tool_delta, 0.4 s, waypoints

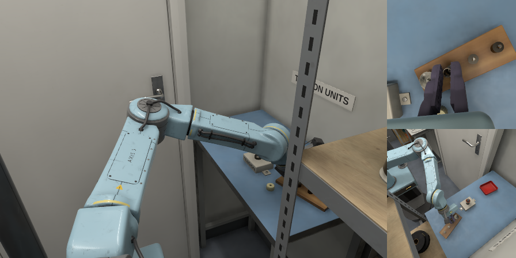R 297 552 675, 58 78 23, 36 0 -93, 12. Camera 609, -2 49 87, 100 5 0

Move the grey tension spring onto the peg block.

R493500510500500500488
